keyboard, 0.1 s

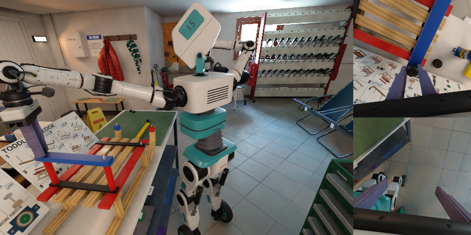R 221 236 1320, 0 100 0, 80 0 60, 128. L -470 301 452, 0 100 0, 39 0 -92, 29. Base. Camera 602, -2 40 92, 100 4 0

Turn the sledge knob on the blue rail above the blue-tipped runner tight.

L> s1 e11 x8
